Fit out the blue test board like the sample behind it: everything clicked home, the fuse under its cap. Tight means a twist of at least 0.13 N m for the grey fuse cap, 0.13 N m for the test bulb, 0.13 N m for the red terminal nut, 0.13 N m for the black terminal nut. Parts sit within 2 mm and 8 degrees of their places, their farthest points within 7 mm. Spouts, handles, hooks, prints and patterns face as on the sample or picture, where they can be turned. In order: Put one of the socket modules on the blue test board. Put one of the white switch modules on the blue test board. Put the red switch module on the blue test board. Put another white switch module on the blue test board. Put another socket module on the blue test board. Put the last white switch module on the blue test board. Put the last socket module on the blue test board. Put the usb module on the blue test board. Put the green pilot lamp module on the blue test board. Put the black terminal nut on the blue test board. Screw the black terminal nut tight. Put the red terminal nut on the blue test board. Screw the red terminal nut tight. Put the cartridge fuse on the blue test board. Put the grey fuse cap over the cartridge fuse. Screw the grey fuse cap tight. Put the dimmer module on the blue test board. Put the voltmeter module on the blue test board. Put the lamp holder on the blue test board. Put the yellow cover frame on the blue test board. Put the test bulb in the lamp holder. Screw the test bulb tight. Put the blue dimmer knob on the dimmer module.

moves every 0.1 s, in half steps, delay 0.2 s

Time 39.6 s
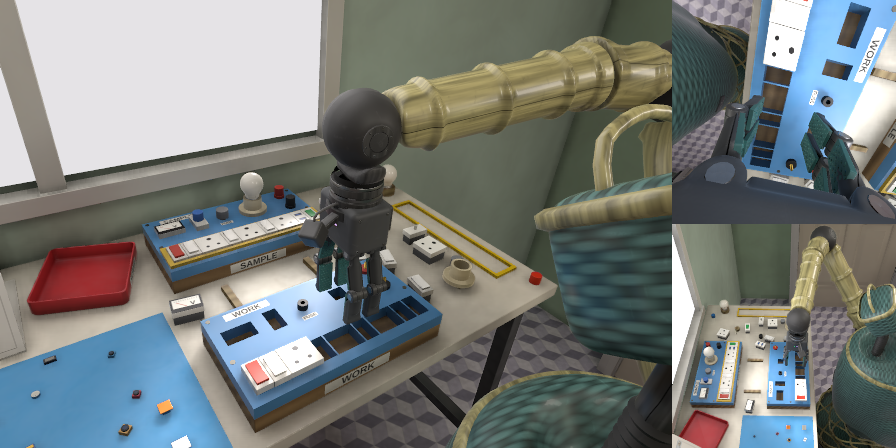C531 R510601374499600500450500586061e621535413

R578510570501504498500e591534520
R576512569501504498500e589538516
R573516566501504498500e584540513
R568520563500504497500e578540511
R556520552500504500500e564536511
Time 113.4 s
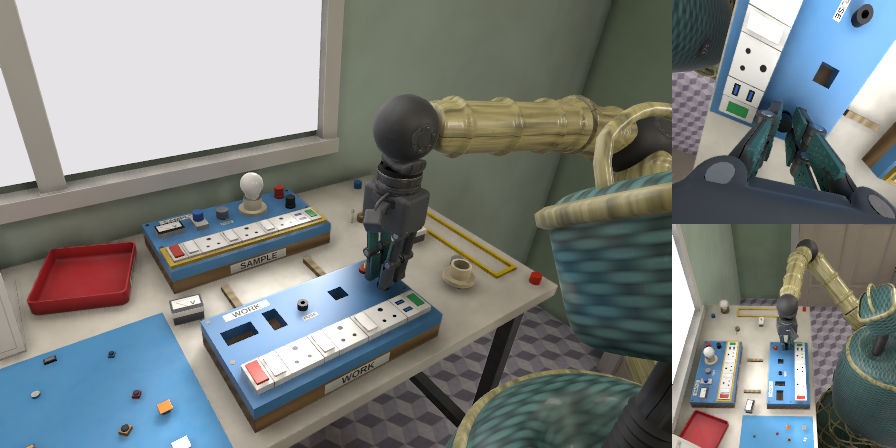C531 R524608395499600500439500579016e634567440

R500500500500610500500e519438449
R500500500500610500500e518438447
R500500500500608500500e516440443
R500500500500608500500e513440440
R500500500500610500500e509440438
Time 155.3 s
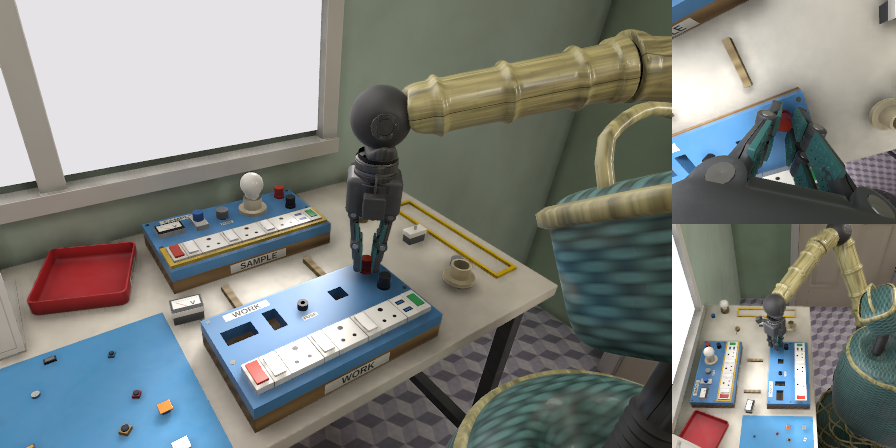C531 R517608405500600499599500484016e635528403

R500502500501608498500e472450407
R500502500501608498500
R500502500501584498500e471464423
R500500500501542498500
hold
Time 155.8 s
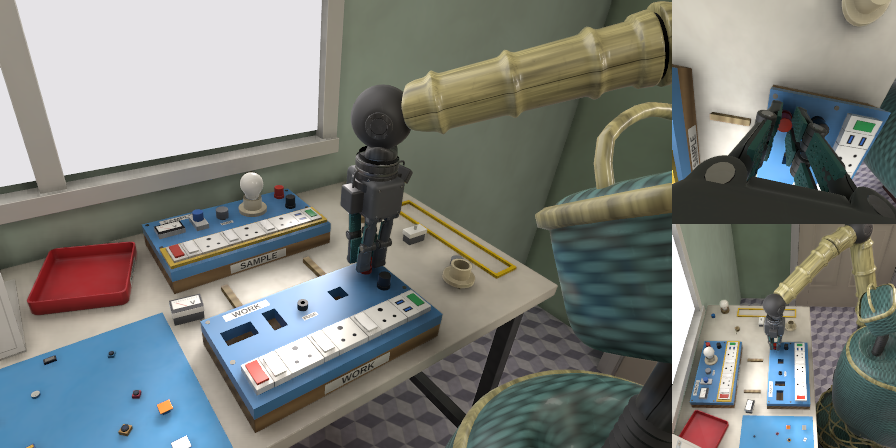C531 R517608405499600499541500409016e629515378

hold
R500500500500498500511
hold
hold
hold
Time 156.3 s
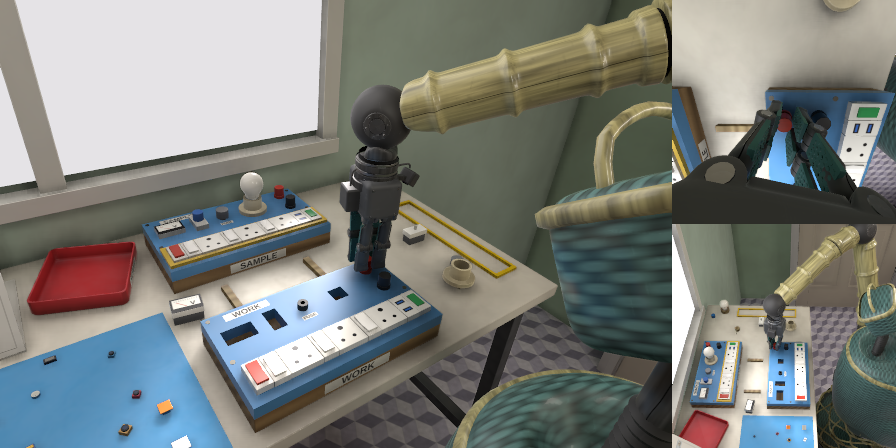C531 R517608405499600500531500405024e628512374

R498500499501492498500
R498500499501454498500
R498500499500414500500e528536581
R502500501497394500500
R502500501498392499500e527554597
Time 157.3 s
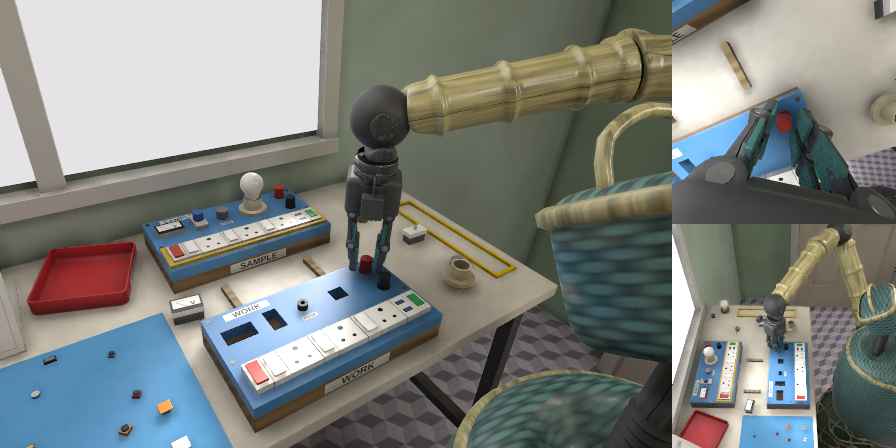C531 R517608405500600500600500499027e635528402

R500502500498392499500
R498502499500392500500e497558564
R498500499500392500500e495562563
R502502501498392499500
R500500500498392499500e489558554
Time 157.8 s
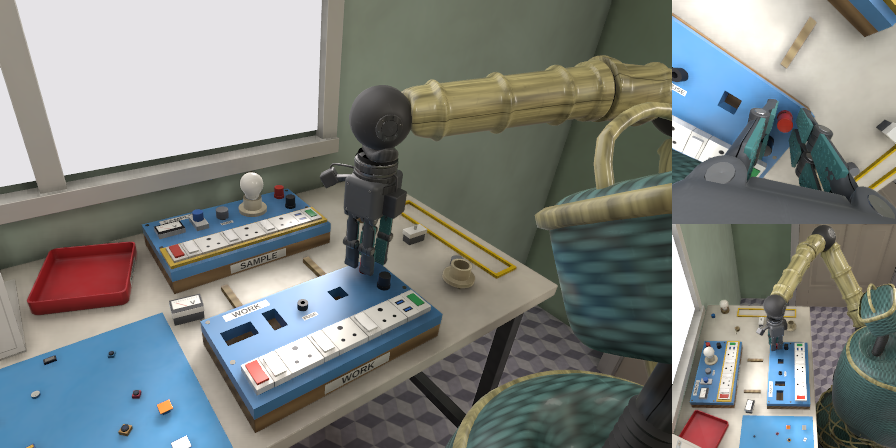C531 R517608404500600500553500585027e636543421

R498498499500392500500e486560551
R499502502500390500500e485560548
R500502500500392500500e483560545
R501500498500400500485
R501502498501436498500
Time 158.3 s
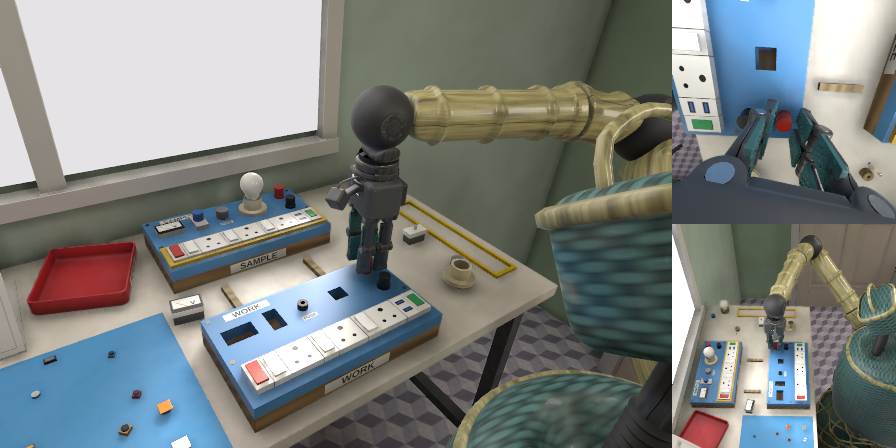C531 R517608405500600500456500590027e633559435

R498500499
hold
R498500499498508499500e499502502
R498500499500546500500e505482489
R498500499500586500500
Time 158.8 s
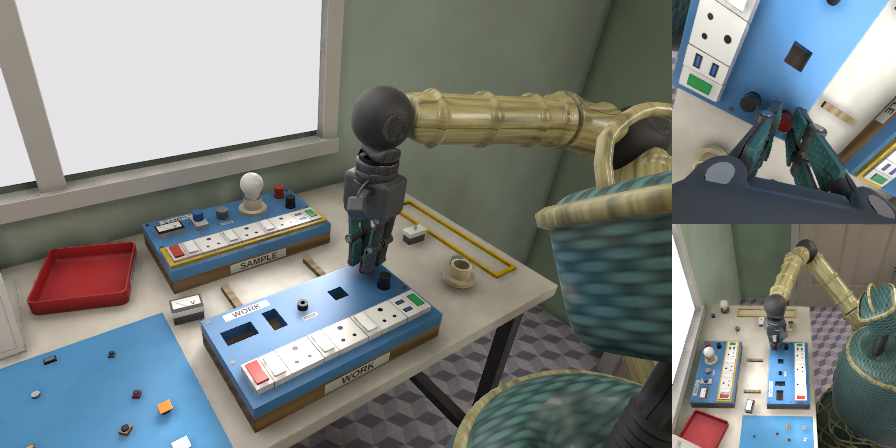C531 R517608405500600501426500567016e631566439

R498500499500606500500e517444458
R498500499502608501500
R498500499502610501500e513442453
R498500499502610501500
R497500500500608500500e509442445
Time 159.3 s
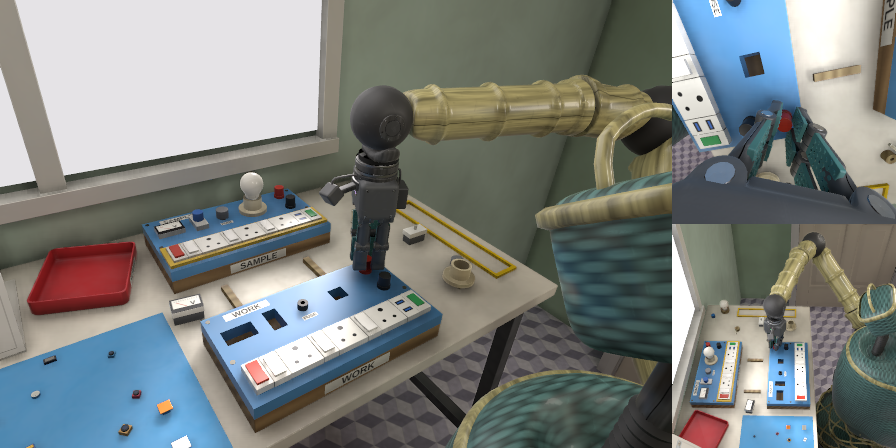C531 R517608405500600500499500600016e634555431

R497500500502608501500e506444443
R497500500502608501500e503442441
R497500500501610498500e500440434
R497500500501610498500e496440429
R497500500503608500500
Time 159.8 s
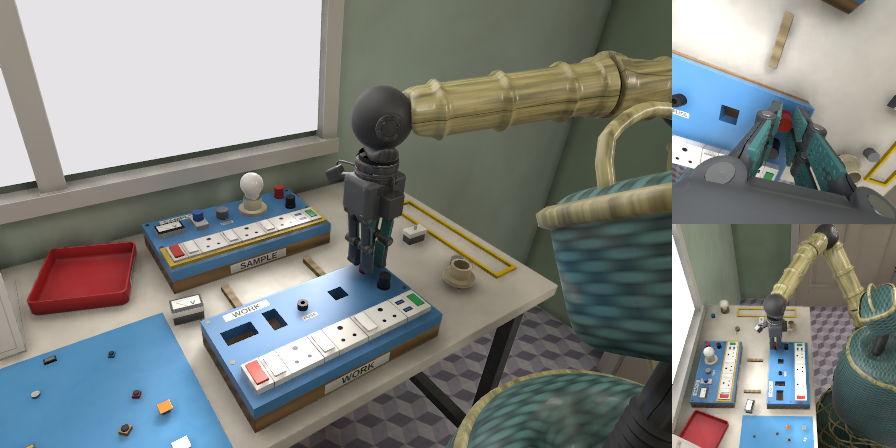C531 R517608404500600499585500553016e636540417

R497500500503608500500e489440421
R499500502501608498500
R499500502501608498500e481446413
R500500500501610498500e477448408
R500500500501610498500e470450403
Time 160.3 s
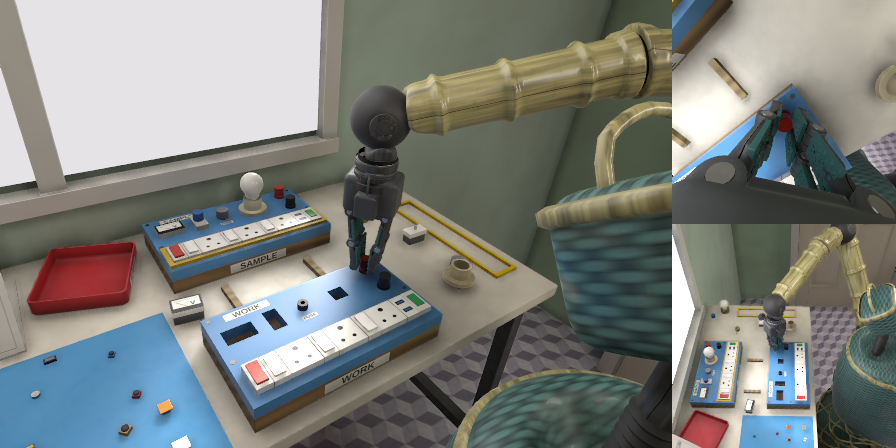C531 R517608404500600499590500456016e634524397

R500500500501600498500
R500500500501564498500e477472439
hold
hold
hold
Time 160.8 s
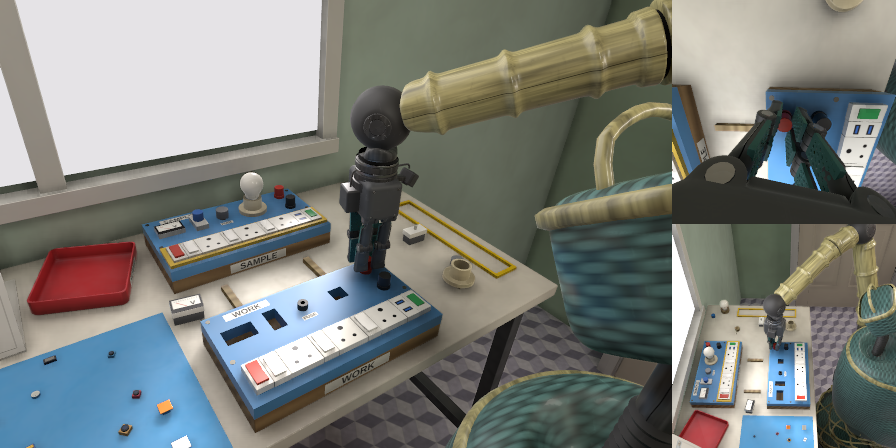C531 R517608405499600500531500405016e628513375

R500500500501500498511
hold
R498498499500498500500
hold
R500500500500476500500
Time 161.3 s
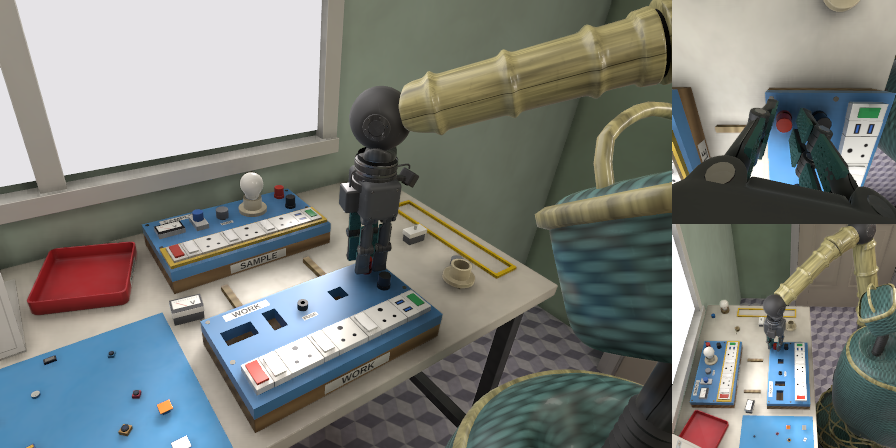C531 R517608405500600500531500405027e627513374

R498502499500432500500e521528564
R500502500498402499500
R500502503498392499500e527552597
R498500499500392500500e524556595
R500500500500392500500
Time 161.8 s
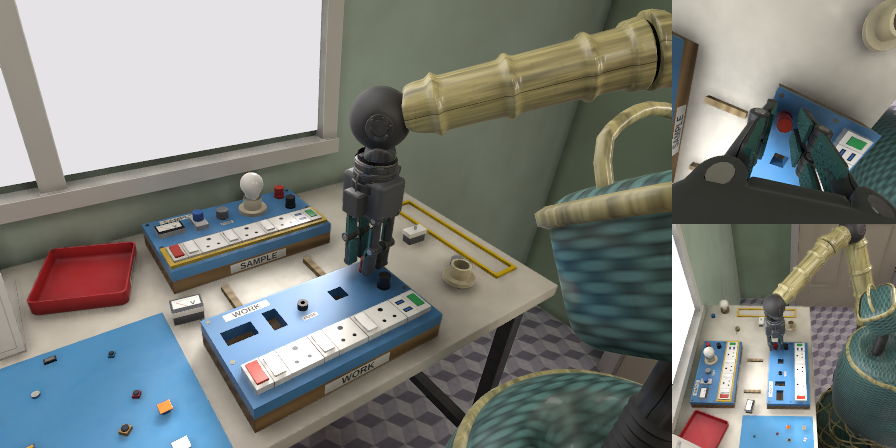C531 R517608405500600500575500434027e631518385

R501500498498392499500e513556582
R501500498498392499500
R500502503500392500500e505560577
R500500500500390500500
R500500500498392499500e497560567
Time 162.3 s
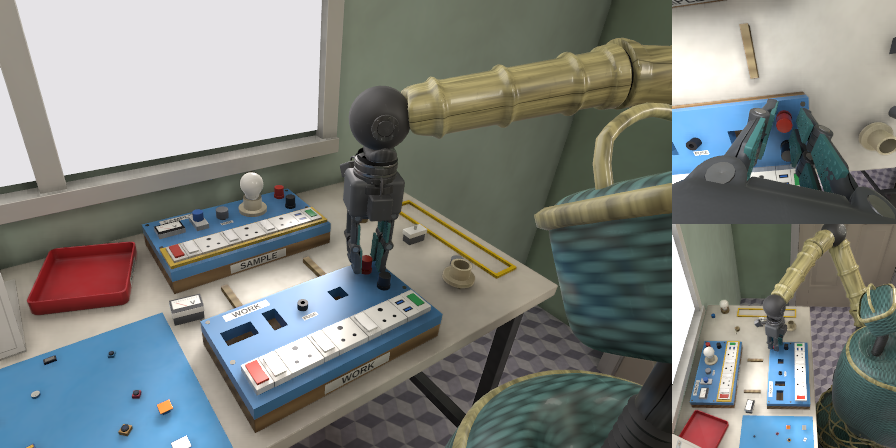C531 R517608405500600500596500529027e636533408

R498500499498392499500
R500502500500392500500e493560559
R498500499500392500500
R500500500498392499500e488560552
R500500500498392499500e484562550
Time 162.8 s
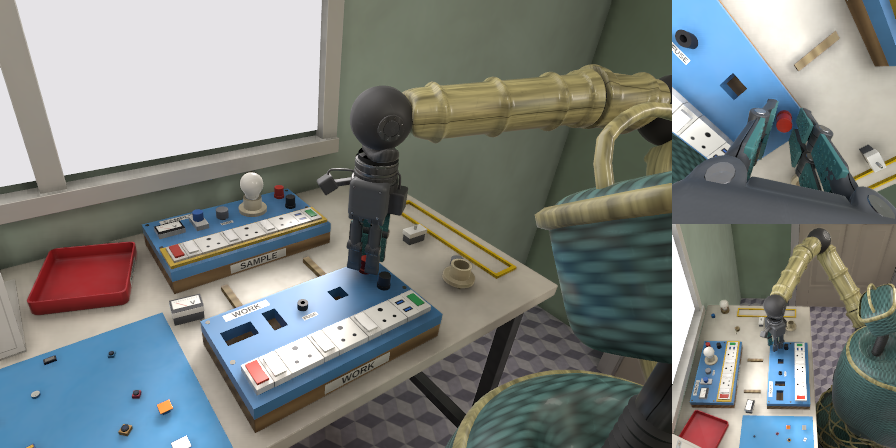C531 R517608404500600500525500597027e636548426

R500502500500390500500e485560546
R500502500500392500500e483558542
R498500499501416498485
R500500500500458500500
hold
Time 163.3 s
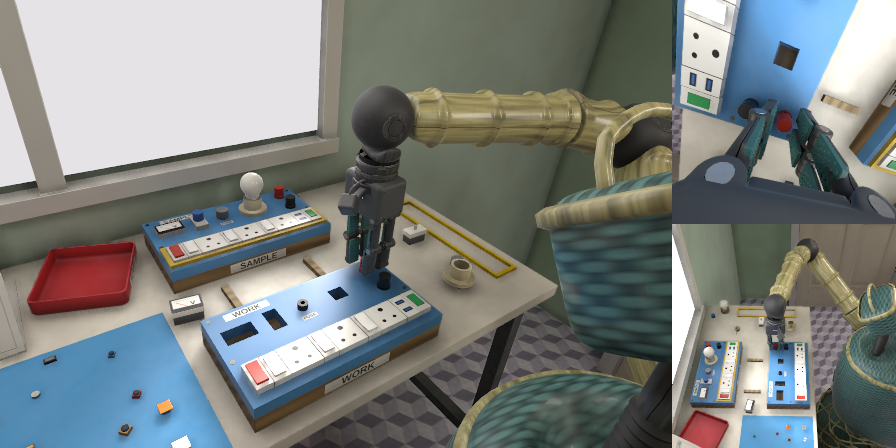C531 R517608405500600500433500574027e632564439

hold
R498500499501526498500e500488493
R498500499500568500500
R498500499500598500500e515448464
R498500499500610500500e514444459
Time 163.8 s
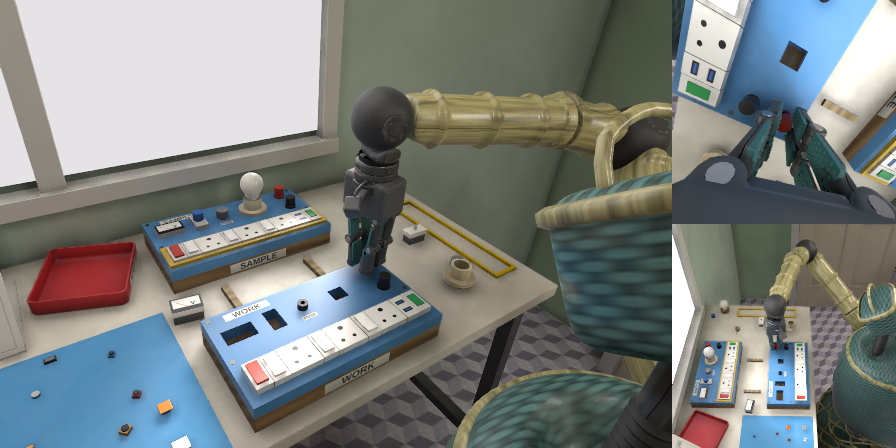C531 R517608405500600500435500576016e631566440

R498500499500610500500
R498500499500608500500e511442449
R498500499500608500500e507446451
R498500499500610500500
R498500499500608500500e504442442
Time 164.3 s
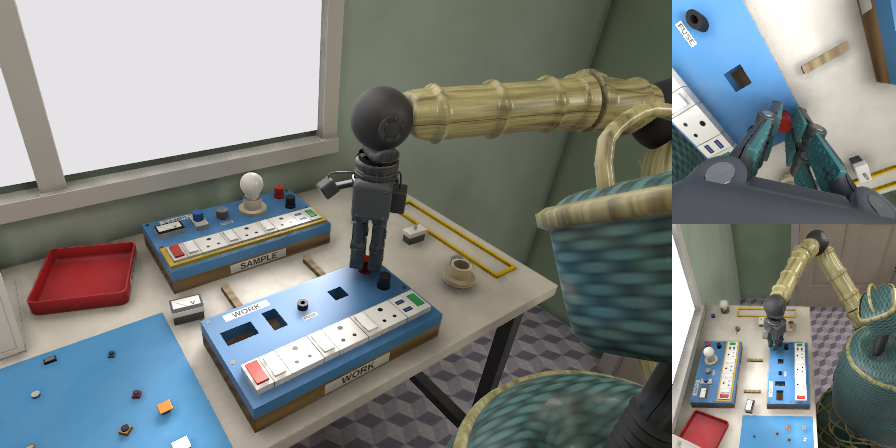C531 R517608405500600500529500596016e635551428

R498500499500608500500e502446442
R498500499500608500500
R497500500500608500500e495442431
R497500500500608500500e494446429
R497500500500608500500e490446424
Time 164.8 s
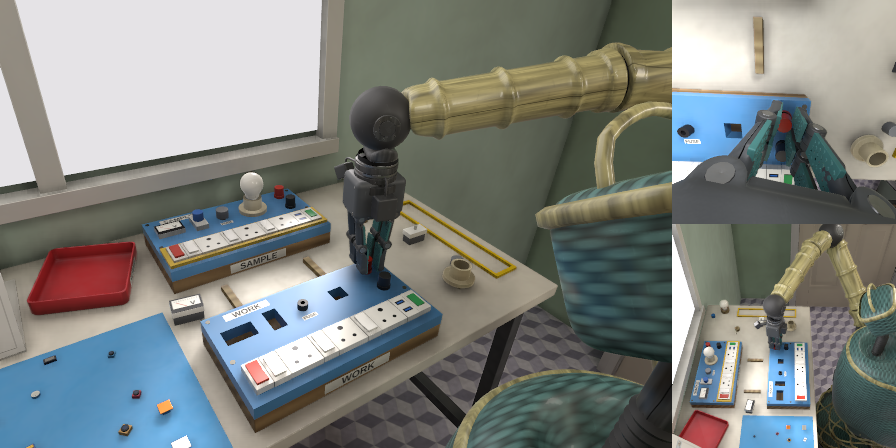C531 R517608405500600500597500525016e636535412

R497500500501608498500e484446418
R498500499503608500500e481448413
R498500499501608498500
R498500499501608498500e469450402
R498500499503584500500
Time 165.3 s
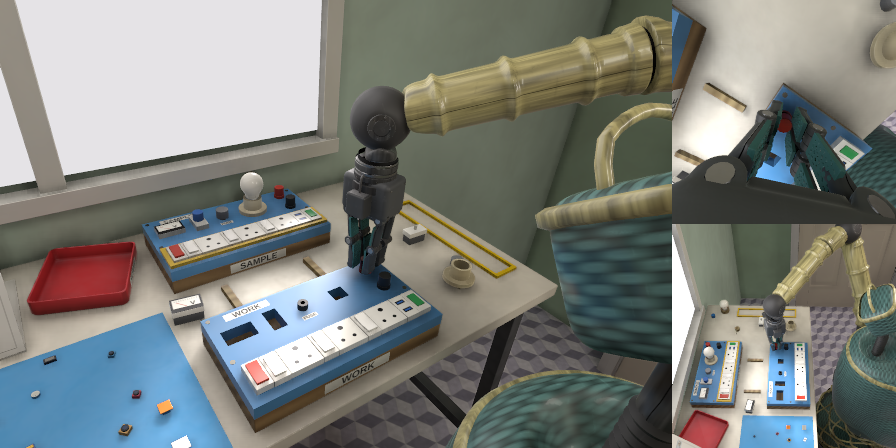C531 R517608405500600499572500431016e633521391

R498500499501542498500
hold
hold
R498500499500498500511
hold
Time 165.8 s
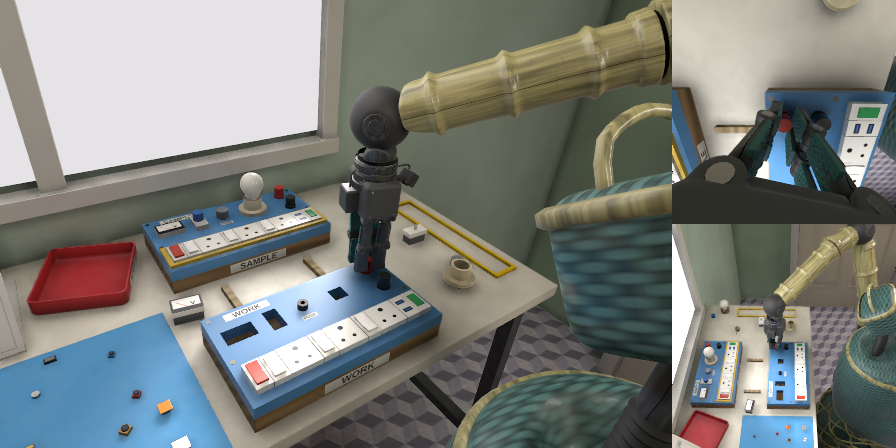C531 R517608405500600500530500405016e628513375

hold
hold
R500500500500492500500
R500500500500454500500e518520547
R500500500500414500500
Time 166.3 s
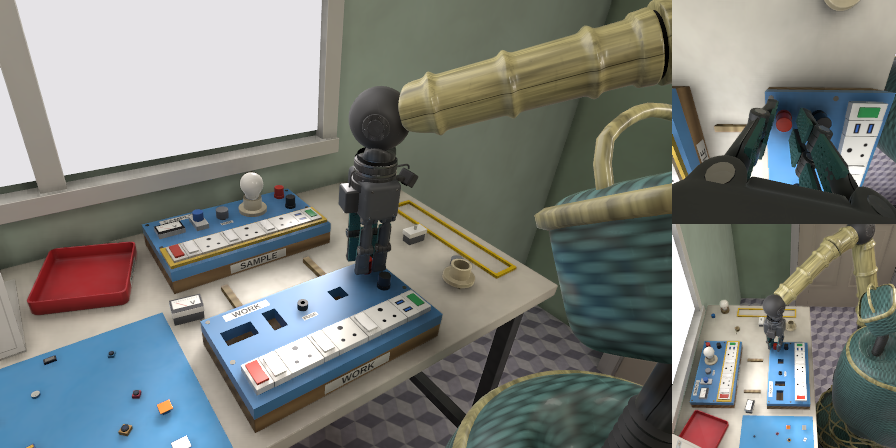C531 R517608404500600499532500405027e628513375

R500500503500394500500e530548597
R500500500500390500500
R500500500500392500500e520556593
R500500500500392500500
R500500500498392499500e510558580
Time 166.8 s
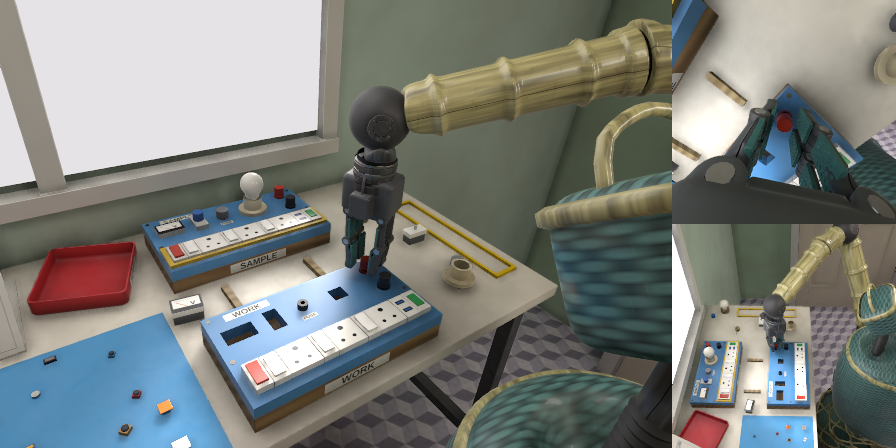C531 R517608405500600500592500460027e634522394

R500502500498392499500
R500502500498392499500e503560573
R500500497500392500500
R498500499500392500500e497560564
R500500500498392499500
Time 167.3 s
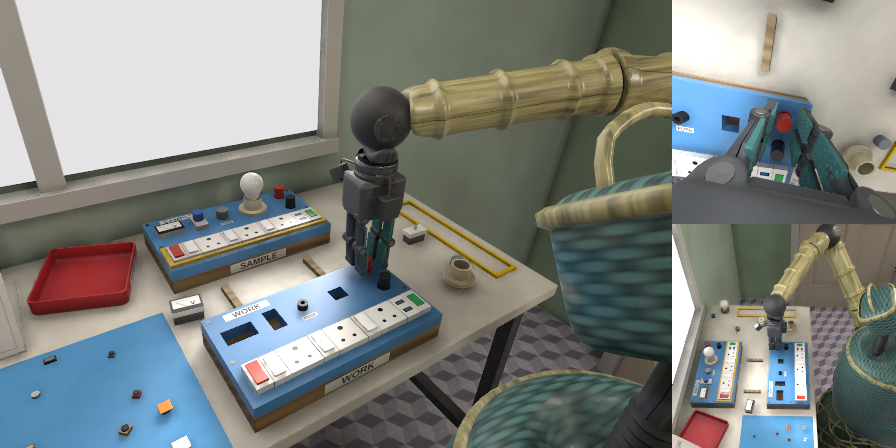C531 R517608404500600500582500557027e636538415

R500502503498392499500e490562556
R500500500500392500500e488560552
R500500500500390500500e485560548
R498500499500390500500e483558545
R498502499500392500500e482558543
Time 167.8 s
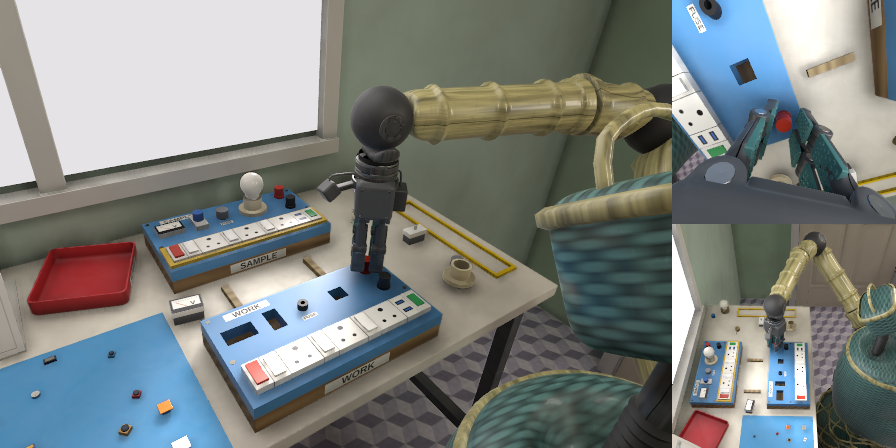C531 R517608405500600500495500600027e635554431

R500502500501400498485
R501502498501436498500e487532522
hold
hold
R498498499498508499500
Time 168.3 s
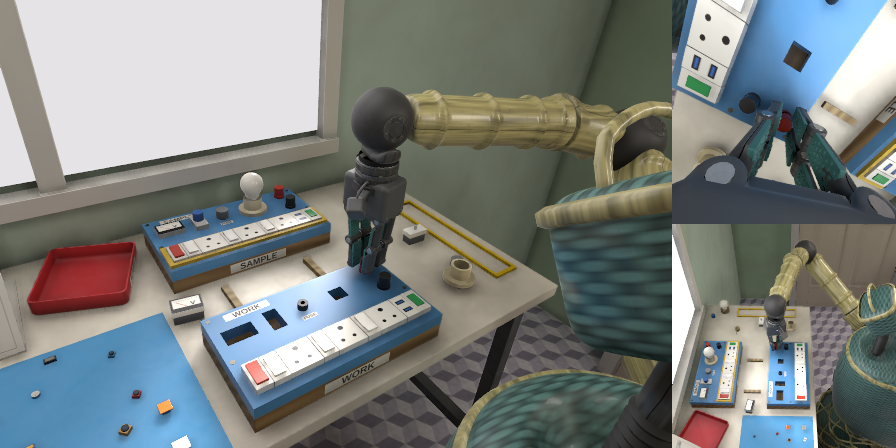C531 R517608405500600501425499567016e631567441

R498498499498546499500e507476483
R498498499500586500500e515454469
R498498499500606500500e516444460
R498498499500610500500
R498498499502610501500e515440452
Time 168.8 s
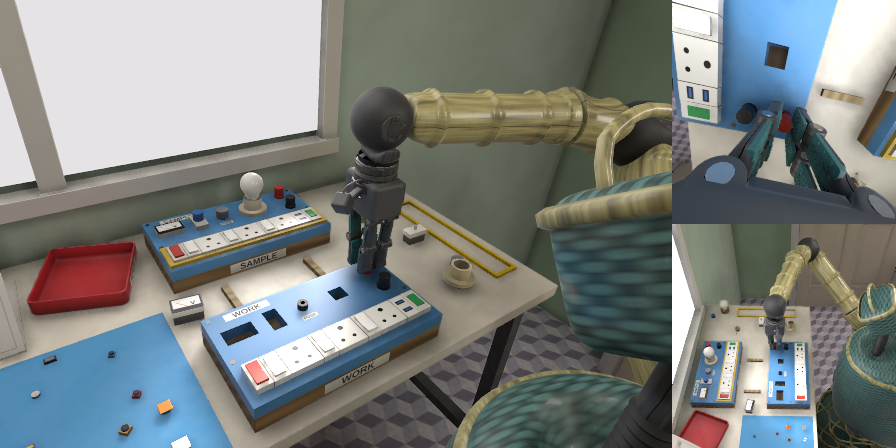C531 R517608405500600500459500591016e632563437

R498498499502608501500
R498500499500608500500e508442447
R498500499500608500500e506444446
R497498500500608500500e504444442
R497498500501608498500e501442437
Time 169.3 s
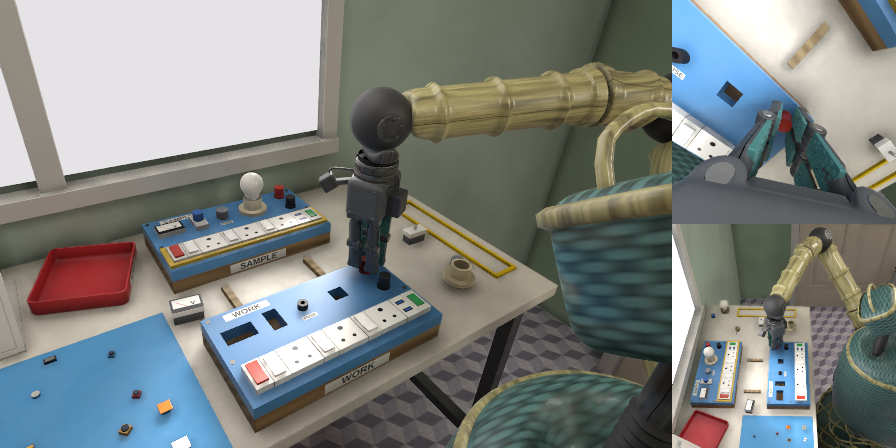C531 R517608405500600500557500582016e636547424

R497500500500610500500e498442433
R497500500502608501500e496440429
R497500500503608500500e491442425
R497500500501608498500
R497500500501608498500e483444412
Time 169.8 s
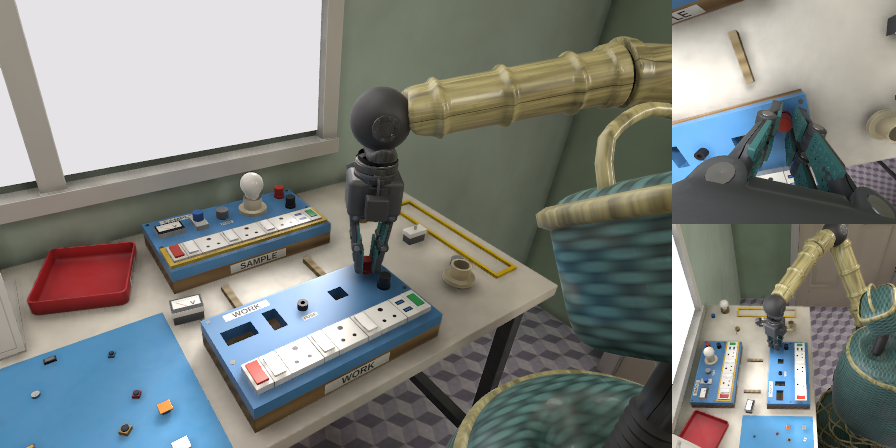C531 R517608404500600499600500495016e636532407

R498500499501608498500e479448412
R498500499501608498500
R498500499501602498500e470454408
R500500500501564498500
R500498500501522498500
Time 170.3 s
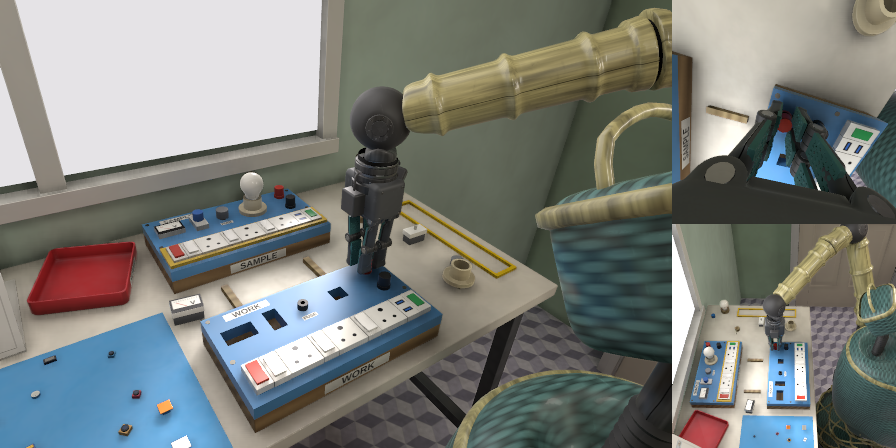C531 R517608405500600499549500413016e631517384

hold
hold
R500498500500500500500
R500498500500500500511
hold
R498500499
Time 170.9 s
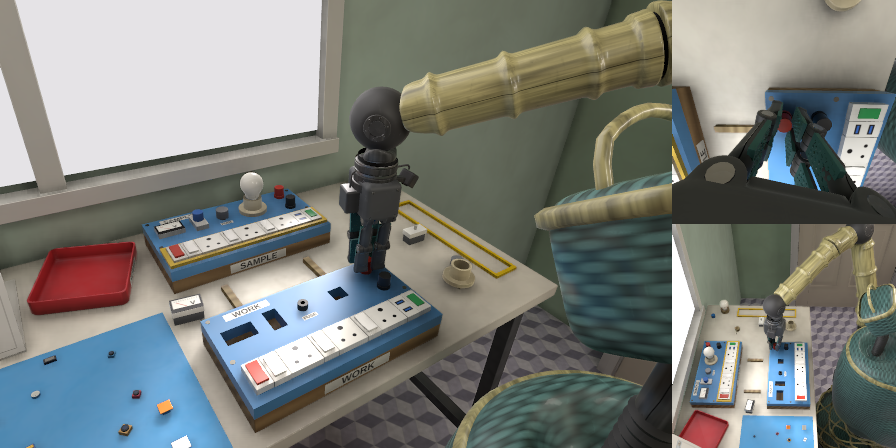C531 R517608405500600500531500405016e628514377

hold
R500500500500492500500
R500500500500454500500e514518542
R500502500500414500500e524538581
R499502502500396500500e526548594
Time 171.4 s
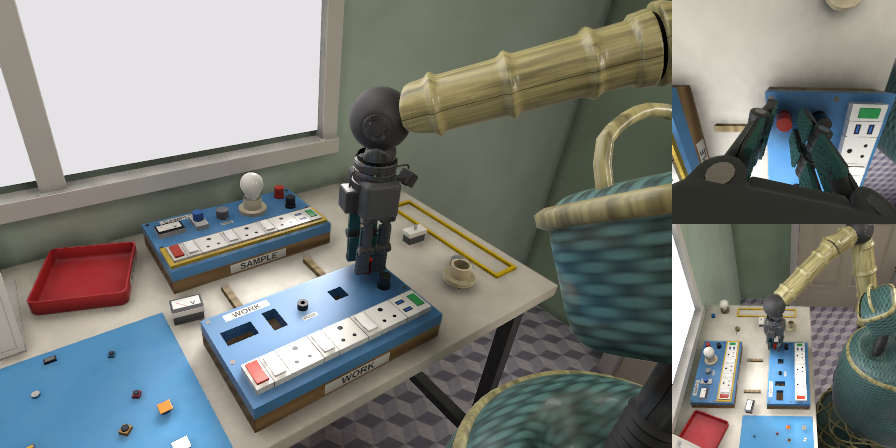C531 R517608405500600500533500406027e628514377

R500500500500392500500e523552592
R500498500500392500500e518554589
R500500500498392499500
R500500500498392499500e508558579
R500500500500392500500
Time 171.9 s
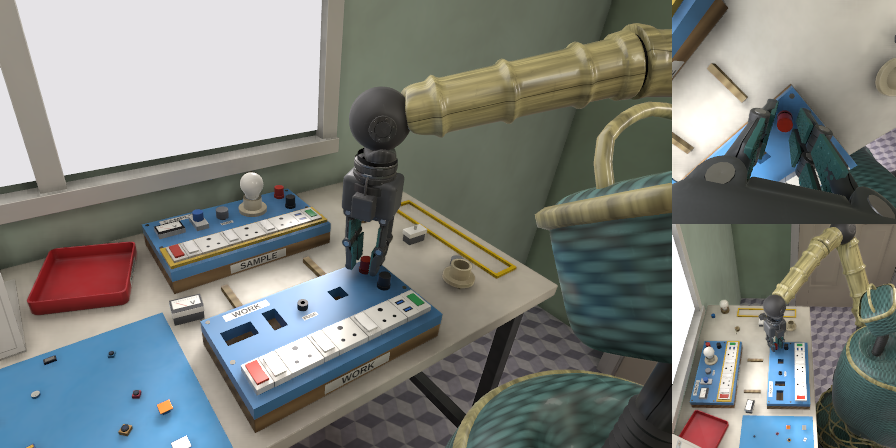C531 R517608405500600500595500469027e635526400

R502502501500392500500e504560571
R500500497500392500500
R498502499498392499500e495560563
R500500500498392499500e492562560
R500502500498392499500e490562556
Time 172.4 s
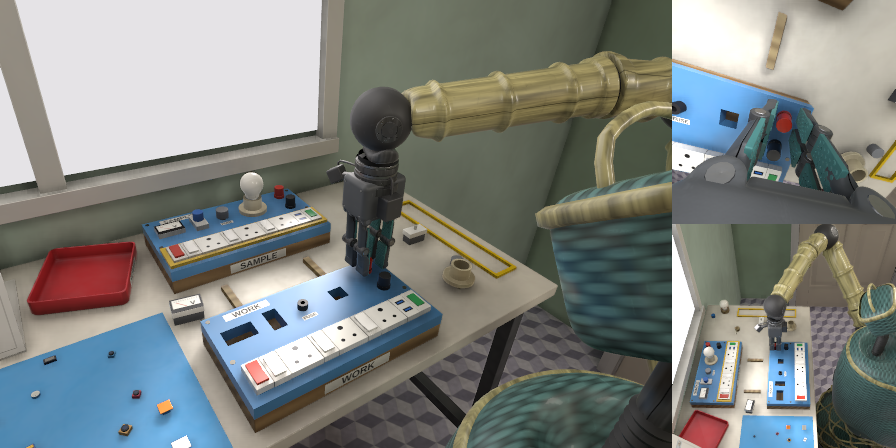C531 R517608405500600500576500565027e636541419

R500500500500392500500e489558551
R500500500501392498500e487558547
R500500500501392498500
R498500499500392500500e483558542
R500500497500398500485
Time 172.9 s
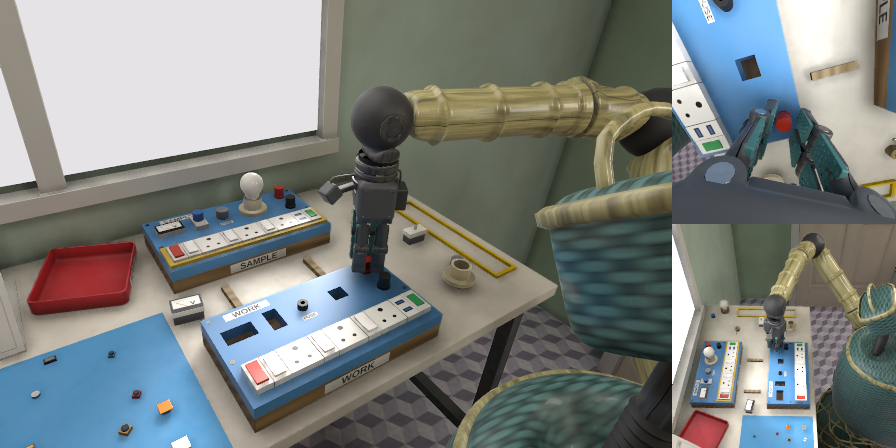C531 R517608405500600500485500599027e634558434

R500502500498436499500e487536525
R500500500498476499500
hold
R498500499500508500500
R498500499500546500500e507474483
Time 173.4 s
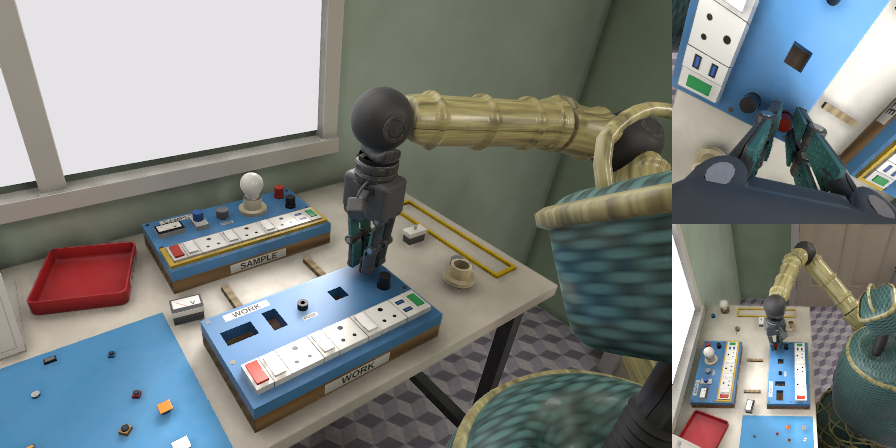C531 R517609405500600500425500566016e631568441

R498500499500586500500e515454469
R498500499500606500500e516444460
R498500499500610500500e516442457
R498500499500610500500e513442453
R498500499500608500500e511442449
